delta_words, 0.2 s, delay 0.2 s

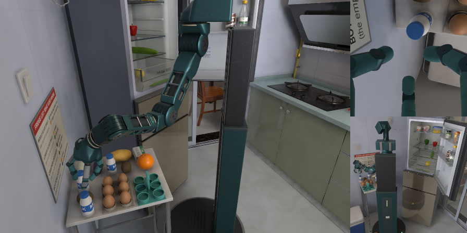R -333 529 619, -28 95 -11, 95 26 -19, 44, tips 0 -31 153, 26 15 152, -26 15 152. Base. Camera 1529, -1 42 91, 100 2 0

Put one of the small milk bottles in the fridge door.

R left 1 down 13 away 6 open 1t500500500i500500500m500500500 B500500500
